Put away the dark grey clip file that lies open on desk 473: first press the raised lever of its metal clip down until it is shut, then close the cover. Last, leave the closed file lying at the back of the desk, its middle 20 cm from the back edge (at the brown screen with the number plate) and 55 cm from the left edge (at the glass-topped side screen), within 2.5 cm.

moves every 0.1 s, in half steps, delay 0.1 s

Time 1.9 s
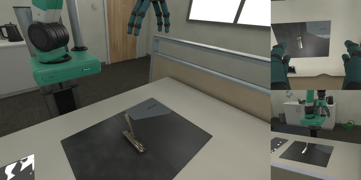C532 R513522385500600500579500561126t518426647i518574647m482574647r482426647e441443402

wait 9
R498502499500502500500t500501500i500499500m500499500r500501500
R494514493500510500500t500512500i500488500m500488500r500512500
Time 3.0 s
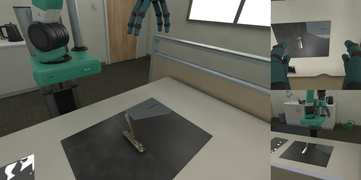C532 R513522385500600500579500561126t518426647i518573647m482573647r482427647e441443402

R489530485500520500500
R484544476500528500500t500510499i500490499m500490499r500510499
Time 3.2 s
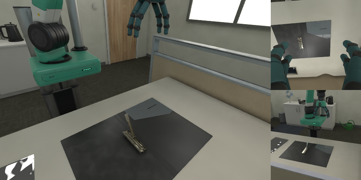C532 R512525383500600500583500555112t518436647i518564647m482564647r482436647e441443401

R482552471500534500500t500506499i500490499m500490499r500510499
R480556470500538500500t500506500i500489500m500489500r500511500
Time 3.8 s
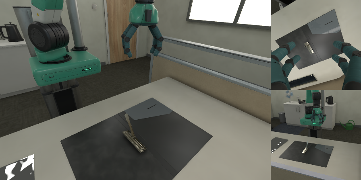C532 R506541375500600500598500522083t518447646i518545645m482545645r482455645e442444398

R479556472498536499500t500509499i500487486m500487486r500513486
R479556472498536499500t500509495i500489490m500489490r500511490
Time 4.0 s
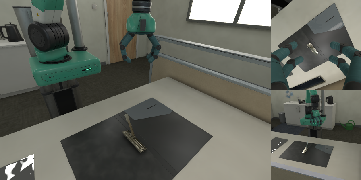C532 R504549371500600500600500505064t518454646i518534635m482534635r482466635e444445395

R480556470500538500500t500509491i500490495m500490495r500510495
R480556470500538500500t500510488i500491499m500491499r500509499
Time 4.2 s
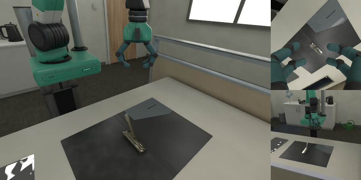C532 R501555368500600500600500491052t518460642i518528631m482528631r482472631e446447392

R479554472500536500500t500512489i500495500m500495500r500505500
R479554472500536500500t500510493i500495500m500495500r500505500
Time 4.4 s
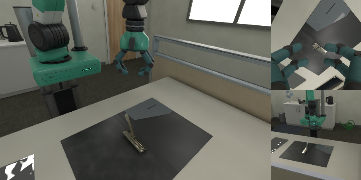C532 R500559366500600500598500481043t518465636i518524631m482524631r482476631e447447391

R480556470500536500500t500508497i500495500m500495500r500505500
R478556469499538502500t500507499r500504500
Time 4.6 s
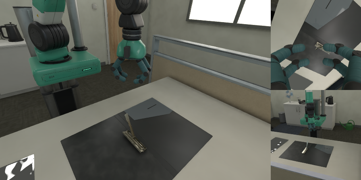C532 R498565363500600501595500468034t518472631i518522631m482522631r482478631e449449388

R478556469497538501500t500506500
R479554472498536499500t500504500
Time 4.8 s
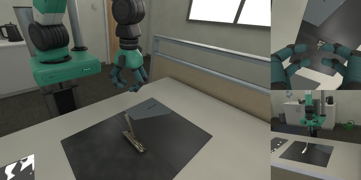C532 R495571360499600500589501454027t518477631i518519631m482519631r482481631e452451385

R479556472500536500500t500504500
R480556470500538500500t500502499i500495498m500495498r500505498
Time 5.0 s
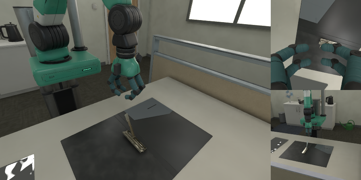C532 R492579356500600500580500440023t518480631i518518631m482518631r482481631e455455379

R482554471500536500500t500500499i500499500m500499500r500501500
R484546476500530500500t500501500i500501500m500501500r500499500
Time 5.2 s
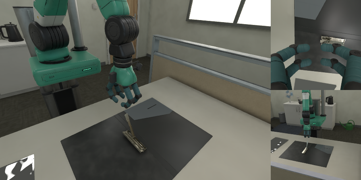C532 R490585353500600500571501430020t518481630i518516630m482516630r482484630e457458375

R486536481498524499500
R491518490498514499500
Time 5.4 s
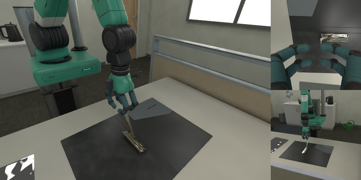C532 R489589351500600500565500424021t518481630i518518630m482518630r482482630e459460372

R496506498
hold
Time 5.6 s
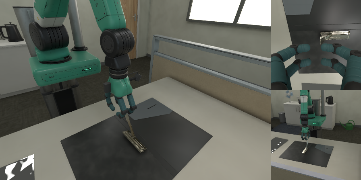C532 R488589350500600500563500422021t518482630i518518630m482518630r482481630e459460372

hold
R505514493t500504500i500496500m500496500r500505500
R509528489t500504498i500494497m500494497r500506497
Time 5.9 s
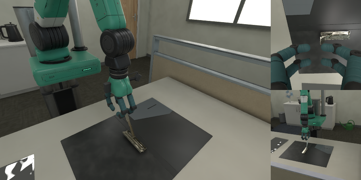C532 R488590350500600500563500422021t518482630i518518630m482518630r482481630e460461371

R512536486t500504500i500496500m500496500r500504500
R512534486t500504498i500493497m500493497r500507497
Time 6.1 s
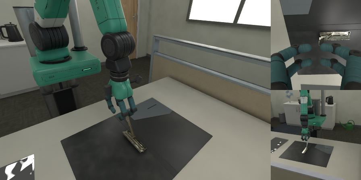C532 R490593349500600500563500422014t518485630i518514629m482514629r482486629e462464369

R512524487t500501501i500500502m500500502r500500502
R508516490t500503498i500493497m500493497r500507497
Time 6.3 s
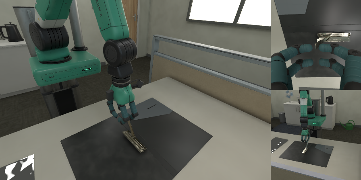C532 R491597347500600500563500422009t518487629i518512629m482512629r482488629e464467367

Rt500499502i500503502m500503502r500497502
hold
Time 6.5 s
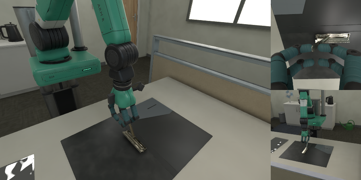C532 R492598346500600500563500422006t518488629i518510629m482510629r482490628e465468367

Rt500498502i500504502m500504502
Rt500505500i500496501m500496501r500504501
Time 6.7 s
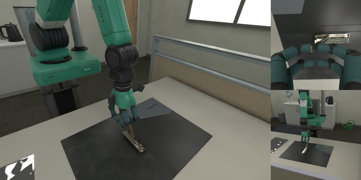C532 R492598346500600500563500422011t518487631i518513630m482513630r482487630e465468367

Ri500495500m500495500r500505500
Rt500506500i500495500m500495500r500505500
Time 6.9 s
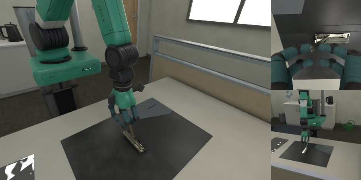C532 R492598346500600500563500422007t518489631i518511631m482511631r482488631e465468367

Rt500499500i500495500m500495500r500505500
Ri500500499m500495500r500505500
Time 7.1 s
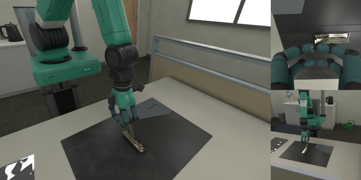C532 R492598346500600500563500422003t518491632i518510631m482509631r482491631e464468367

Rt500506495i500491494m500492495r500508495
Rt500514491i500484488m500485488r500516488
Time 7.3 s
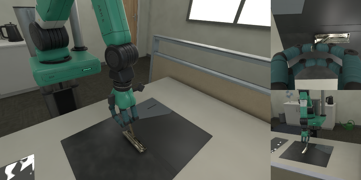C532 R492598346500600500563500422004t518489631i518508631m482506631r482493631e465468367

Rt500517488i500478483m500479482r500521482
R499498508502496501500i500478484
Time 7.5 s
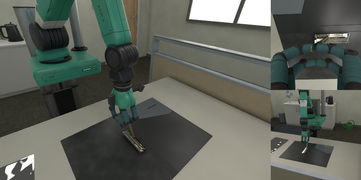C532 R492598346500600500563500422001t518491631i518508629m482505629r482495629e464468367

R496496524505490504500t500516488i500477484r500521484
R495496543506486507500i500477485
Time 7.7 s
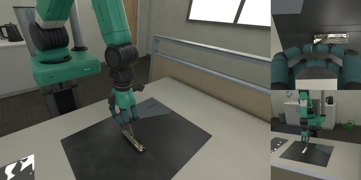C532 R491598347500600500564501423000t518492630i518507628m482505629r482495629e465467368

R493496560507480509500
R492498568509476510500
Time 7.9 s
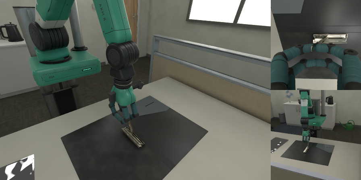C532 R491597351498600502567503426000t518491631i518507628m482505629r482495629e465467369

R492498572509476510500
R492498572509476510500
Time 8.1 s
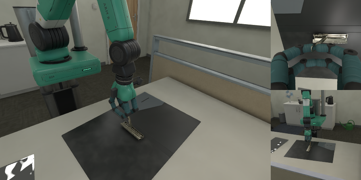C532 R490597360493600505575508434000t518491631i518507628m482505629r482495629e467465375

R493498571510476513500
R508498549510480513500
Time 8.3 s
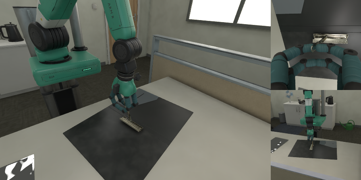C532 R489596368489599507580513441000t518491631i518507628m482505629r482495629e469465379

R531498513509488510500
R546500482507496509500i500479486
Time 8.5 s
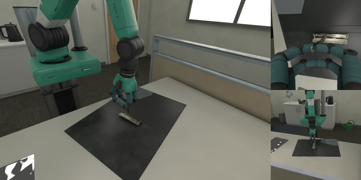C532 R490596373485598509583518447000t518491631i518507628m482505629r482495629e471466380

R551506469
R547516469503500503500t500508495i500489494m500489493r500511493
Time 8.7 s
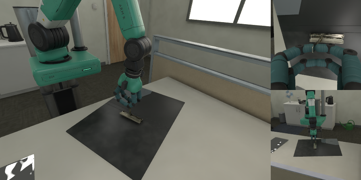C532 R495595370482598511583521448000t518492630i518506628m482505629r482495629e473469379

R541522474t500499501i500499500m500499500r500501500
R538528476498500499500t500496501i500502500m500502500r500498500
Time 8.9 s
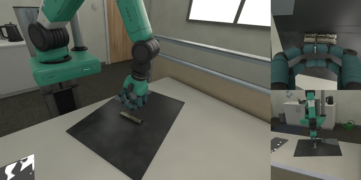C532 R499596368481598512583522448000t518493629i518506629m482505629r482495629e475471378

R538530476495500496500t500495502i500504500m500504500r500496500
R538530476493500491500t500489502i500510500m500510500r500489500
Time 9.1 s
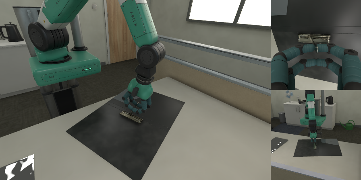C532 R504600365481598512583522448003t518489630i518508629m482507629r482493630e478476375

R538532476491500485500t500477500i500525500m500522501r500478501
R532534479490500483500t500478500i500523501m500521501r500479501
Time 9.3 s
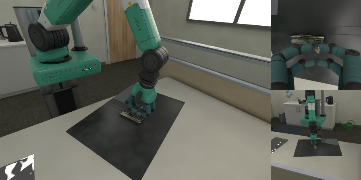C532 R507602363484598510583519448009t518486631i518511629m482510629r482490629e479478375

R530536480490500483500t500488500m500515501
R527536481491500485500t500498500i500506500m500507500r500493500
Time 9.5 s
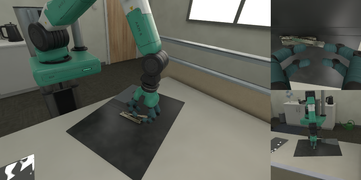C532 R511606361490599507584512448042t518469631i518527630m482524630r482475630e480480374

R526532485491500485500t500502500i500500501
R522528488494500489500
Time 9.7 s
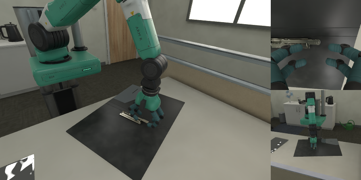C532 R514610358495600503585506447051t518466631i518533630m482530630r482470630e482482373

R515524491t500501499
R509516493
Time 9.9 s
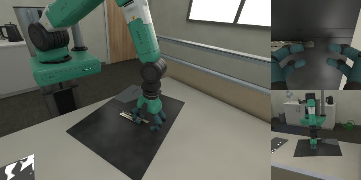C532 R516613357499600501585501447049t518468631i518532631m482531630r482469630e483484373

hold
R501506498
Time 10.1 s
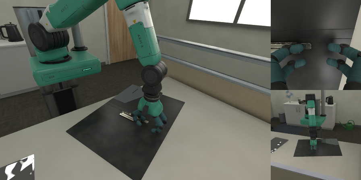C532 R518614356500600501585501447048t518468630i518532631m482531630r482469630e484486372

hold
Rt500501502
R500488500498500499500
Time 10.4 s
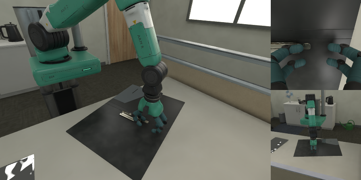C532 R518614356500600501585501447048t518468629i518532631m482531630r482469630e484486372

R500460500
R497446518499492502500
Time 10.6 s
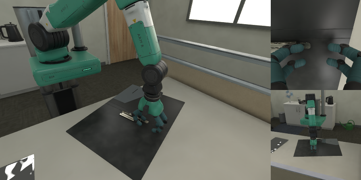C532 R518611356500600500585500447047t518469631i518532631m482531630r482469630e482483373

R490454546498478506500
R487476568498468510500t500499499
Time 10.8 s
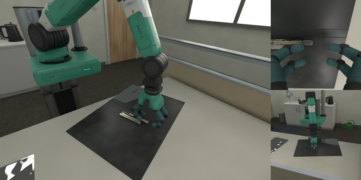C532 R517606360498600500588501453047t518469631i518532631m482531630r482469630e481479377

R486492576497466512500
R485500578497464512500
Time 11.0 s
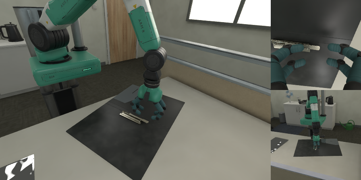C532 R516605366495600499592504462048t518468631i518532631m482531630r482469630e481478380

R486500576497464512500
R484502578497464512500
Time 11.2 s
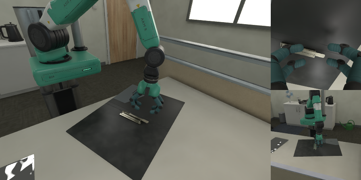C532 R514605375491600497596507475048t518468630i518532631m482531630r482469630e483477386

R484502578497464512500
R484502578497464512500
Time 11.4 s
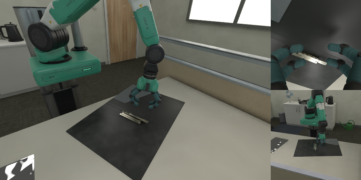C532 R512605385487599493599512491048t518468630i518532631m482531630r482469630e485476396

R485502578497464512500
R485502578499464513500
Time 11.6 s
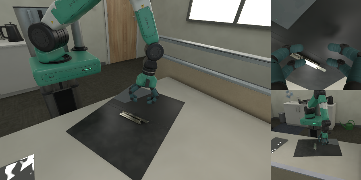C532 R510605393484598490599517504048t518468630i518532631m482531630r482469630e486476402

R484502578499464513500
R484502576498464510500
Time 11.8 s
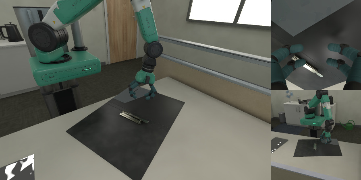C532 R509605401481597487596521517048t518468630i518532631m482531630r482469630e486477409

R484504578498464510500
R485502578497464512500
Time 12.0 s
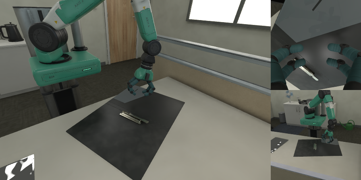C532 R507605407480597484593524526048t518468630i518532631m482531630r482469630e486477413

R485502578497464512500
R484502578499464513500
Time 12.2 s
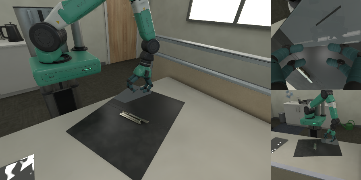C532 R505606418478595479586529541048t518468630i518532631m482531630r482469630e486478424

R484502578499464513500
R485502578498464510500
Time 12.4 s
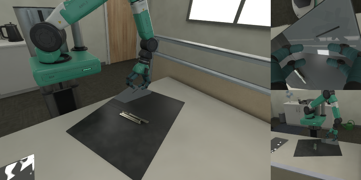C532 R504606426476594476579533552048t518468630i518532631m482531630r482469630e485480432

R484504578498464510500
R484502578497464512500
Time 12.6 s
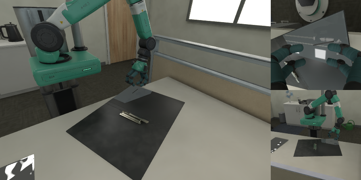C532 R502606434477593472570536562048t518468630i518532631m482531630r482469630e484481439

R484502578497464512500
R487508568498470510500
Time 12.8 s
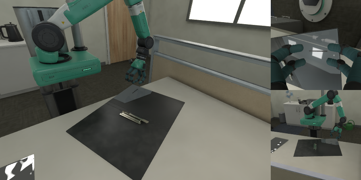C532 R501606440476592468562539568048t518468630i518532631m482531630r482469630e483482443

R490520550500478506500
R493522527500486504500
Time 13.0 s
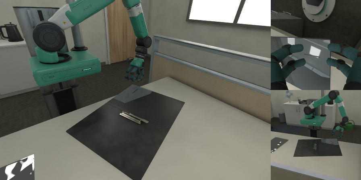C532 R499607447477591465553542574048t518468630i518532631m482531630r482469630e481484449

R497512512
hold
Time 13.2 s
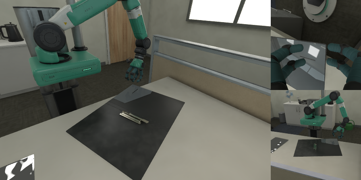C532 R499609449477590464549543576048t518468630i518532631m482531630r482469630e481487453

hold
hold
R501524498
